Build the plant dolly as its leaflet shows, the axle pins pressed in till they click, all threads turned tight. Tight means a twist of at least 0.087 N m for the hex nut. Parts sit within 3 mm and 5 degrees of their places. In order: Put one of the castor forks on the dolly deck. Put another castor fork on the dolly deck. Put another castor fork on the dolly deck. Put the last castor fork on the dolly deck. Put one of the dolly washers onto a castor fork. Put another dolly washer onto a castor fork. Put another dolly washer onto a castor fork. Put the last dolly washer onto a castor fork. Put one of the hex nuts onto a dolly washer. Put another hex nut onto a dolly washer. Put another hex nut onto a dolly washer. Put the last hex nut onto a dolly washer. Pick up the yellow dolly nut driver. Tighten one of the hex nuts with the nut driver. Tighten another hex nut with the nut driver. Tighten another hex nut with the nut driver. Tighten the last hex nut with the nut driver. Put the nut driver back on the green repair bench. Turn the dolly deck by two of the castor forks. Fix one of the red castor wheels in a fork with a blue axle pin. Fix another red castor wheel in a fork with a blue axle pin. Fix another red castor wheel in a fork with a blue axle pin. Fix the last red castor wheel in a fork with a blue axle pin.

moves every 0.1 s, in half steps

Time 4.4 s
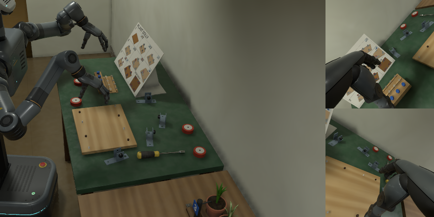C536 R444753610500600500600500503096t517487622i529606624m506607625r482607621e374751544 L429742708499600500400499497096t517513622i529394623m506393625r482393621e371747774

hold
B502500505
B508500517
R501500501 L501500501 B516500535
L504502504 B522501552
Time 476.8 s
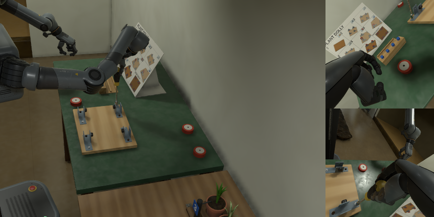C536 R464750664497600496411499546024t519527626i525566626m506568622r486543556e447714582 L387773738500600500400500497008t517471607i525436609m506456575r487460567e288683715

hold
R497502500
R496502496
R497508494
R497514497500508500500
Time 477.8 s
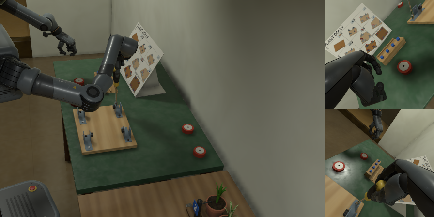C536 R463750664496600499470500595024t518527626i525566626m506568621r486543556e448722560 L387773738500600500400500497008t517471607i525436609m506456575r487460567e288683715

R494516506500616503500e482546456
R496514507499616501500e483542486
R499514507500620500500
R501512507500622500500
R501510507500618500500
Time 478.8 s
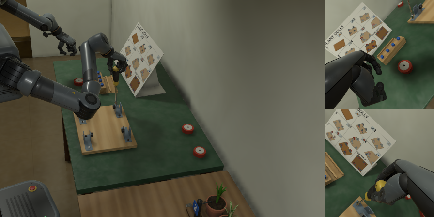C536 R462750666497600503574500567024t519527626i525566626m506568622r486543556e444732561 L387773739500600500400500497008t517471607i525436609m506456575r487460567e288683715

R499496490501380501500
R503498494501382501500
R504498499501384501500t507542482
R506496497501382501500
R504494496501382501500
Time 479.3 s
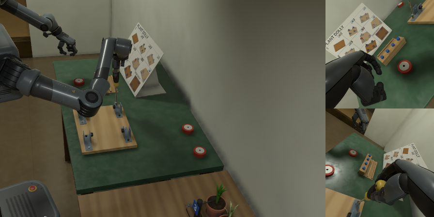C536 R463750664495600498475501597024t521527626i525567626m506567621r486543556e448724560 L387773738500600500400500497008t517471607i525436609m506456575r487460567e288683715

R503496497501380501500
R503500500501380501500e495444612
R501506501501414501500
R500510500t503542482i498476491
R497514497499528499500
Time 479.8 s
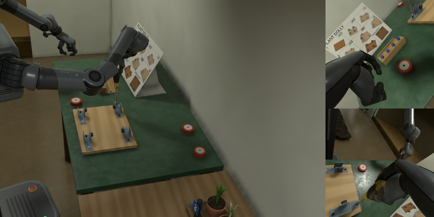C536 R463751664497600496412499547023t522527626i525567626m506567621r486543556e447715581 L387773739500600500400500497008t517471607i525436609m506456575r487460567e288683715

R499514496499582499500
R500512497499612501500e502556391
R497506500501620501500
R493506504501620501500
R491506506500618500500
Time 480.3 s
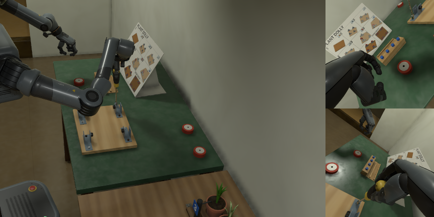C536 R463752664495600499486500599024t519527626i525566626m506568621r486543556e447725558 L387773738500600500400500497008t517471607i525436609m506456575r487460567e288683715

R494506506500618500500
R499506507503616500500
R500506506503600500500
R500504506500572500500t512542482i498478492
R500500500500482500500
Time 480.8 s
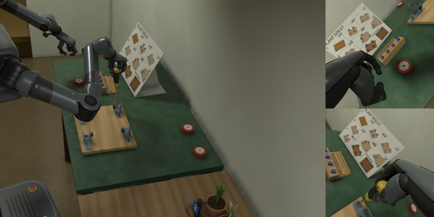C536 R462752666496600504569499572023t513527625i525565626m506569622r486543556e445730558 L387773738500600500400500497008t517471607i525436609m506456575r487460567e288683715

hold
hold
hold
hold
R497500503500512500500
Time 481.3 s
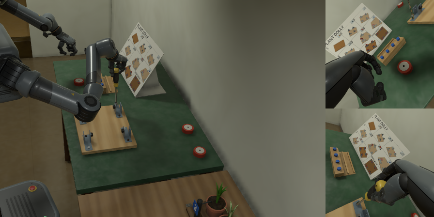C536 R462752665496600504554499584024t519527626i525566626m506568621r486543556e446729556 L387773738500600500400500497008t517471607i525436609m506456575r487460567e288683715

R497500500499522499500
R499500499499522499500
R500502500500520500500
R499502501
R499502501500506500500t511543481
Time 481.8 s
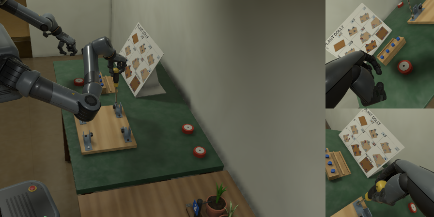C536 R462752665497600504566499575024t516527625i525566626m506568622r486543556e445730558 L387773738500600500400500497008t517471607i525436609m506456575r487460567e288683715

hold
hold
R500500497500472500500
R499500496500446500500
R501498496500458500500
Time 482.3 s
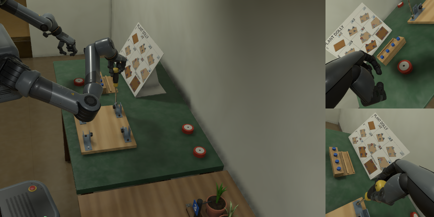C536 R462752665497600503555499583024t520527626i525566626m506568621r486543556e446729555 L387773738500600500400500497008t517471607i525436609m506456575r487460567e288683715

R501496499
R499490501
R497482500
R497482500t503543482
hold
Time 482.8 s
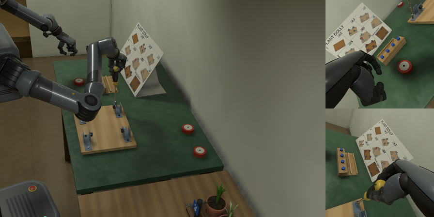C536 R462749665496600503544499590023t524527626i525567626m506566621r486543556e446728555 L387773738500600500400500497008t517471607i525436609m506456575r487460567e288683715

hold
Rt501542482
R503496500
R506480494
R510458487
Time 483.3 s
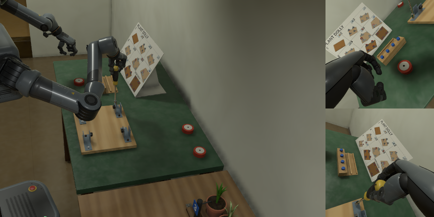C536 R462748664496600503544499590023t524527626i525567626m506567621r486543556e446727555 L387773738500600500400500497008t517471607i525436609m506456575r487460567e288683715

R521436473500496497500
R536426456499492496500t500542482
R550432440497488494500
R561446425497482491500
R570466417496478490500
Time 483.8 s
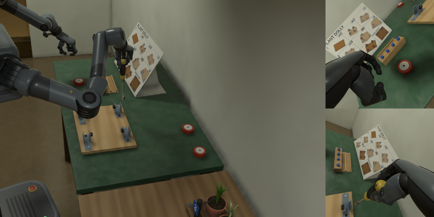C536 R473731651501600501536499593023t521527626i525567626m506567622r486543556e448718547 L387773738500600500400500497008t517471607i525436609m506456575r487460567e288683715

R573484414496478487500
R574494413496476487500
R574498413496474487500e488480448
R576500411496474487500
R576500411497476486500
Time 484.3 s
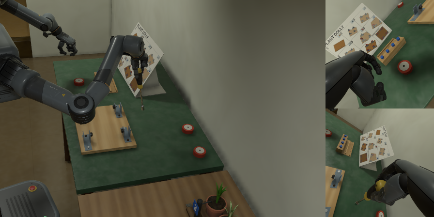C536 R494729628512599500513499599023t520527626i525567626m506568622r486543556e445714532 L387773738500600500400500497008t517471607i525436609m506456575r487460567e288683715

R574500413497476486500
R574500413497474486500
R573500411499474487500
R574504410500476486500
R573518414500476486500
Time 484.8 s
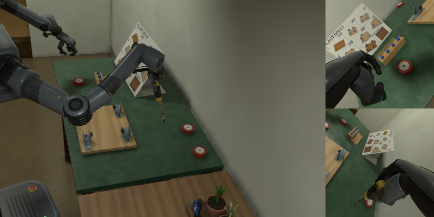C536 R514730604524597503490499600023t520527626i525567626m506568622r486543556e443712527 L387773738500600500400500497008t517471607i525436609m506456575r487460567e288683715

R568536418499478487500
R560558430499482490500
R551576441500486492500
R537588458
R526586472499498496500
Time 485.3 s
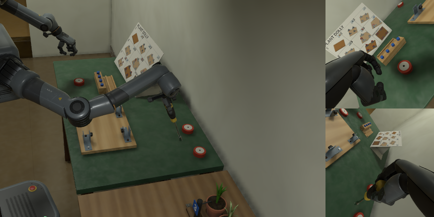C536 R529744587531595508476500597023t520527626i525567626m506568622r486543556e443716529 L387773738500600500400500497008t517471607i525436609m506456575r487460567e288683715

R514568483
R506544492
R500522497
hold
R500498500
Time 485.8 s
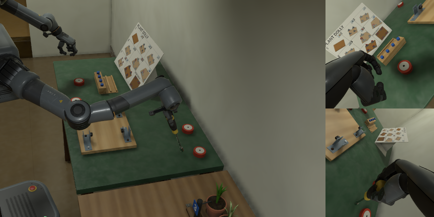C536 R532758584532595508475501597023t520527626i525567626m506568622r486543556e443719530 L387773738500600500400500497008t517471607i525436609m506456575r487460567e288683715

hold
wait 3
R499496499
hold
hold
hold
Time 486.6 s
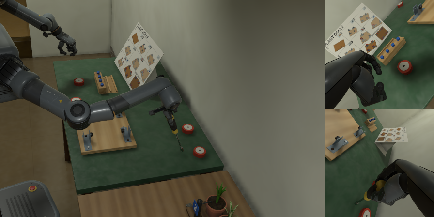C536 R532757583532594507475501597023t520527626i525567626m506568622r486543556e443719530 L387773738500600500400500497008t517471607i525436609m506456575r487460567e288683715

Rt503536487m500509500
R500500500500498500500m500511501
Ri498475491m500511501
Rt507532487m500513501
Rt508531488i498472490m500511500
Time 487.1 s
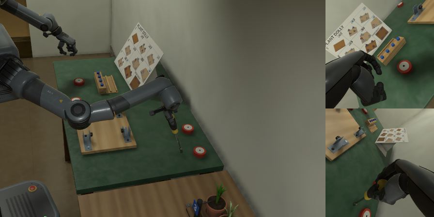C536 R532757583532595508474501597028t517531625i526570626m506581623r486543556e443719531 L387773738500600500400500497008t517471607i525436609m506456575r487460567e288683715

Rm500511499
Rm500510498
hold
hold
R500504494507512501500e492504483
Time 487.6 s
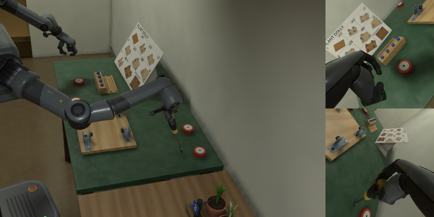C536 R532757583532595508474501597035t518531625i526570626m506595621r486543556e443719531 L387773738500600500400500497008t517471607i525436609m506456575r487460567e288683715

R499514487514522503500
R486526480516526504500
R469536477514524503500
R448544478510516501500
R434552481503506500500e447510432
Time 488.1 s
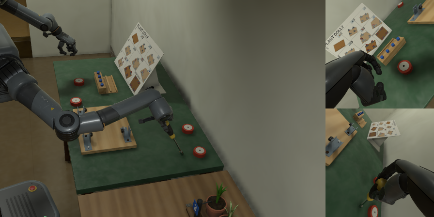C536 R525765579531594512494489599035t518531625i526570626m506596621r486543556e433725517 L387773738500600500400500497008t517471607i525436609m506456575r487460567e288683715

R434562484e449508443
R438570485
R446578485
R453580487
R462582490
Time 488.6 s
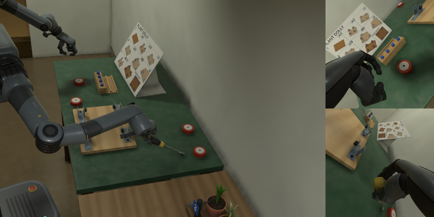C536 R509783575532594512494489599035t518532625i526570626m506596621r486543556e421729506 L387773738500600500400500497008t517471607i525436609m506456575r487460567e288683715

R470582493
R480568497
R487548498
R494524500
R499508499
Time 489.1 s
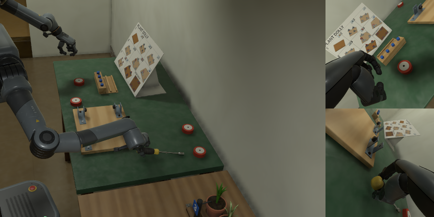C536 R504798574532594512494489599034t518532625i526570626m506596621r486543556e417735506 L387773738500600500400500497008t517471607i525436609m506456575r487460567e288683715

hold
R500500500
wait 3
R500500500
hold
hold
R500504500
R500508500
R500510500
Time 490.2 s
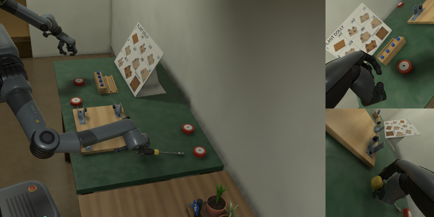C536 R504800574532594512494489599034t518532625i526570626m506596621r486543556e417736506 L387773738500600500400500497008t517471607i525436609m506456575r487460567e288683715

R500510500
R500512500
R500512500
R500510500
R501510499
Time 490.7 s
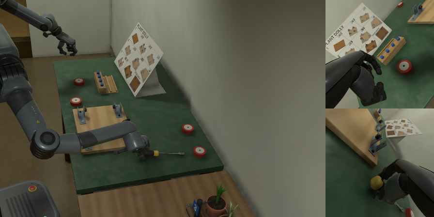C536 R504802574532594512494489599034t518532625i526570626m506596621r486543556e417737507 L387773738500600500400500497008t517471607i525436609m506456575r487460567e288683715

R500512500
R500512500
R499512499
R499512499
R500500500500500500500
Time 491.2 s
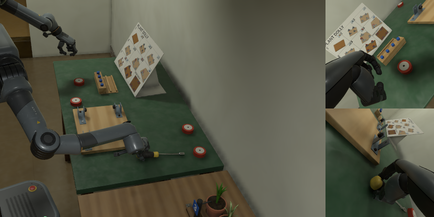C536 R504805574532594512494489599034t518532625i526570626m506596621r486543556e417738508 L387773738500600500400500497008t517471607i525436609m506456575r487460567e288683715

hold
R500500500500500503500
hold
R500500500
hold
Rt506527490i498474491m500499500
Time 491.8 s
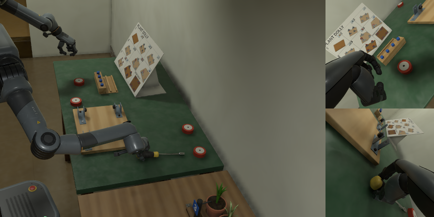C536 R504805574532594512494489599034t518532625i526570626m506596621r486543556e417738508 L387773738500600500400500497008t517471607i525436609m506456575r487460567e288683715

Rt503512496i499488497
Rt500499500i500501500m500501500
Rm500502500
Rt500498500i500501500m500503500
Rt500498500i500501500m500503500
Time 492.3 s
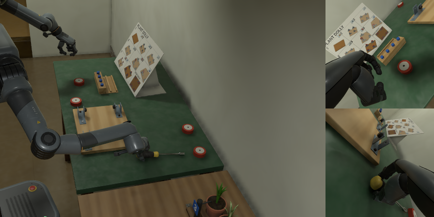C536 R504805574531594512494489599038t518530625i526573626m506598621r486543556e417738508 L387773738500600500400500497008t517471607i525436609m506456575r487460567e288683715

Rt500496500i500503500m500504500
Rt500484499i501512498m500507502r500498504
Rt500478499i501510498m500504503r500499505
Rt500479498i500504499m500500503r500499505
Rt500486498m500496502r500499506
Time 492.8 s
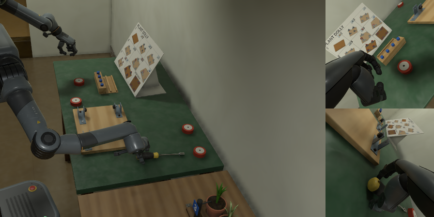C536 R504805574531594512494489599067t517509623i527582625m506603624r487542562e417738508 L387773738500600500400500497008t517471607i525436609m506456575r487460567e288683715

Rt500492498i500498500m500496501
Rt500497499i500498500m500496500r500499504
Rt500501500m500495500
Rt500503501m500495500
Rt500504501m500495500
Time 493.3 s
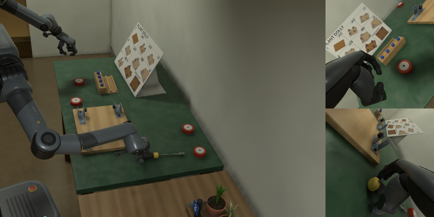C536 R504805574531594512494489599065t517506622i527580625m506595625r487540566e417738508 L387773738500600500400500497008t517471607i525436609m506456575r487460567e288683715

Rt500505501m500496500
Rt500506501m500496500
Rt500506500m500496500
Rt500505500m500495500
Rm500495500
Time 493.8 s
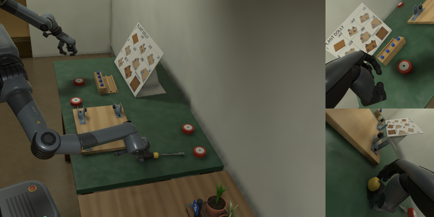C536 R504805574531594512494489599055t516513623i527580625m506589625r487540566e417738508 L387773738500600500400500497008t517471607i525436609m506456575r487460567e288683715

Rt500502500m500496500
Rm500496500
Rm500496500
Rt501501501m500495500
hold
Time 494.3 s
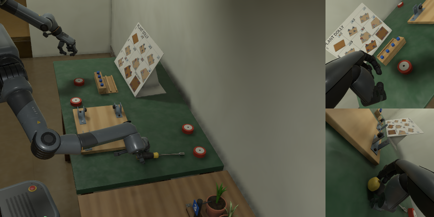C536 R504805574531594512494489599050t516514623i527580625m506582625r487540566e417738508 L387773738500600500400500497008t517471607i525436609m506456575r487460567e288683715

hold
R499490499
R500476500t501500500
R500454500t500499500
R500438500
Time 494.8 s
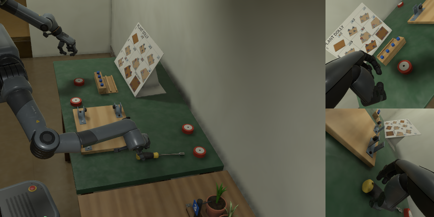C536 R504800574531594512494489599049t517515624i527580625m506580625r487540566e417736506 L387773738500600500400500497008t517471607i525436609m506456575r487460567e288683715

R500440500
R500454500
R500474500
hold
R500498500
hold
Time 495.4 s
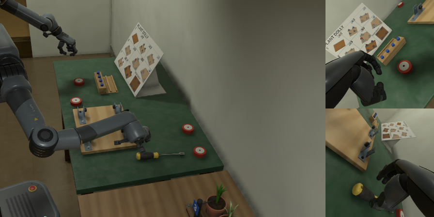C536 R504789574531594512494489599049t517514624i527580625m506580625r487540566e417731504 L387773738500600500400500497008t517471607i525436609m506456575r487460567e288683715

hold
Lt500501502i500498503
Lt500510510i501487512
Lt500522516i502472516
Lt501532512i503468510
Lt500529504i502476502
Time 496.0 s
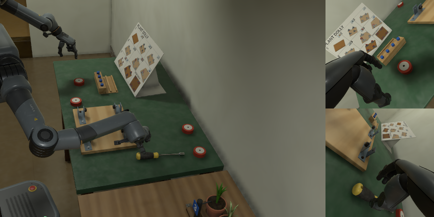C536 R504789574531594512494489599049t517514624i527580625m506580625r487540566e417731504 L387773738500600500400500497052t517498624i528404626m506456575r487460567e288683715

Lt500519499i501486498
Lt500510498
hold
hold
Lt500501500
Rt499497500i500503500m500496499
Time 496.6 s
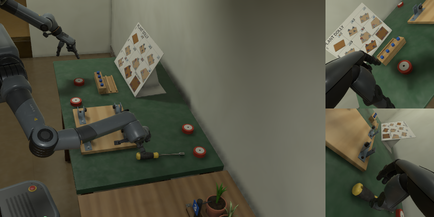C536 R504789574531594512494489599049t517514624i527580625m506580625r487540566e417731504 L387773738500600500400500497071t517513622i529395624m506456575r487460567e288683715

Rt499489500i501511501m500481490
Rt500481500i502519500m500467471
Rt501478498i502519499m500471462
Rt500484498i501514498m500485465
Rt500491498m500497480
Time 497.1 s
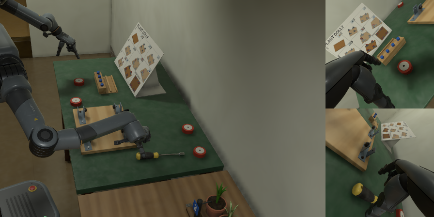C536 R504789574531594512494489599064t517493623i529602625m506546590r487540566e417731504 L387773738500600500400500497071t517513622i529395624m506456575r487460567e288683715

Rm500499491
hold
R500498500500502500500t500503501i500497501m500499498 L501498499500502500500t500498501i500502501
R499490504500512503500t500509502i499492501m500500499 L504488487500512500500t500493502i499508501
R494480508499524507500t500512502i499488501 L510478470500524500500t500488502i499512501
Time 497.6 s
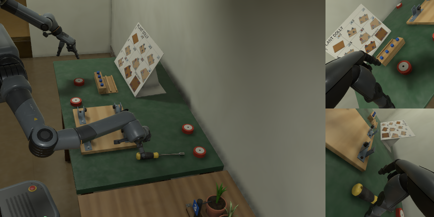C536 R504788574531595511498489599064t517491623i528600625m506544575r487540566e417731503 L388772737500600500400500500067t517511623i529399625m506456575r487460567e288683715

R489472517499542510500t500511501i499490500 L520472446500542500500t500487501i499512500
R480468528498556513500t500511500 L527474425500558500500i499511500
R471476545501564516500t500509500i500494499e484516496 L535482407500568500500i500504500
R466488553503570517500t500502500i500499500e480564517 L539494394499572501500i500504500
R463496556504574516500t500513500i499487500m500500498r500500498e480582534 L543500390499572501500t500497498i500503500
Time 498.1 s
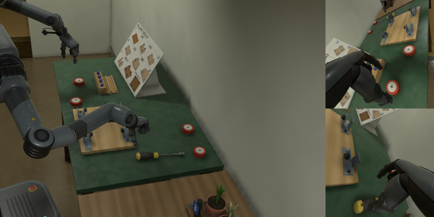C536 R498783583520598497548493587043t517506624i527587625m506544575r487540566e413732502 L395767716500600500414500552046t517497624i527413625m506456575r487460567e293689719

R463496559507574513500t500502500i500498500m500501500r500500501 L543500390499572501500t500502500i500502500
R463498559508574511500i500499499m500500501r500500501 L542500389497572500500t500496501i500507500m500500498r500500498
R461498558510572513500m500500501 L542500391497572500500t500496500i500501500m500499500r500499500
R463498553511568511500 L542500391500572500500t500498500m500500501r500500501e605562512
R466500548510562510500 L542502389500572500500t499500499m500500501r500500501e617554502
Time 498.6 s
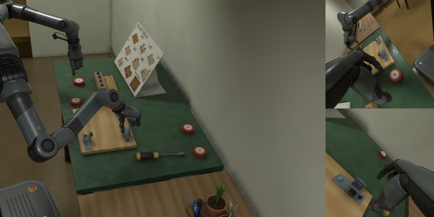C536 R487782598505600497593497538039t517508624i527584625m506544575r487540567e411752517 L406767686500600499466501594040t517493624i527417625m506456575r487459567e315707725

R474500537507548507500 L543500387500572500500t500499500e627552490
R484500524506532503500 L542500389499572501500e632542477
R491500511504516501500 L542500389499572501500i500504500m500500499r500500499
L540504390500572500500t500501500i500499500m500501500r500501500
L538516398499572499500t500500499i500501500m500501500r500501500
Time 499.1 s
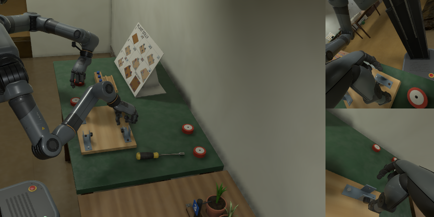C536 R482782604501600501599499512039t517508624i527584625m506544575r487540567e412758526 L416767659499600499528502596039t517492624i527418625m506456575r487460566e350718716

L533530408499572499500t500499500i500498500m500500501r500500501
R500500500 L526546424500568500500t500499500m500499500r500499500
L520556441500562500500
L514552461500548500500e556508440
L509540477500532500500
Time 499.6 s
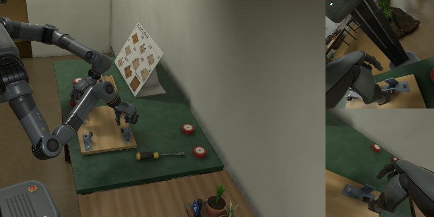C536 R483782604501600501599499512039t517508624i527584625m506544575r487540567e412758526 L424779637497600499581503558039t517492624i527416625m506456575r487459567e374723697

L501522490500516497500
hold
hold
hold
R497512500499502501500 L501522501500502500500
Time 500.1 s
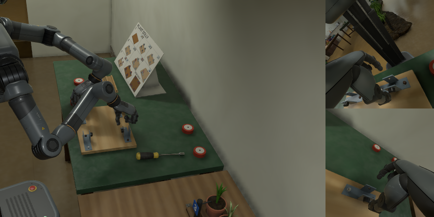C536 R482782604501600501599499512039t517508624i527584625m506544575r487540567e412758526 L424782636499600499585502552039t517492624i527416625m506456575r487459567e375723695

R493526501499504501500 L501542504500504500500
R494540503 L500548503
R494544503501502499500 L499542501
R497538500 L499524499500500500500
R497528500
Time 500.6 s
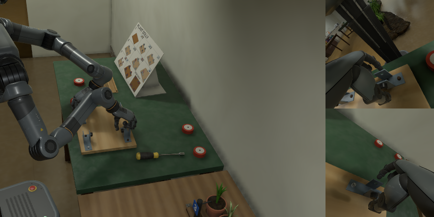C536 R481790605501600501599499510039t517508624i527584625m506544575r487540567e409760526 L424792637498600499586502551039t517492624i527416625m506456575r487459567e375728692

R500514500 L500500500
R500504500
hold
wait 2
Ri500497500 Lt500499500i500502500
Rt500502499i500495500 Lt500497500i500504500
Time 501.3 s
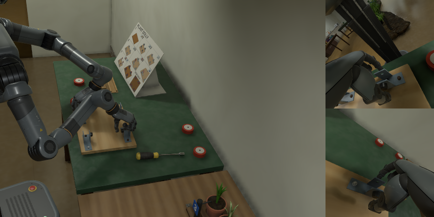C536 R481793605501600501599499510038t517508624i527582625m506544575r487540567e408760526 L424792637498600499586502551038t517491624i527417625m506456575r487459567e375728692

Ri500495500 Li500505500
Rt500503500i500495500 Lt500497500i500505500
Rt500504500i500495500 Lt500497500i500505500
Ri500495500 Li500505500
Rt500504500i500495500 Lt500497500i500506500
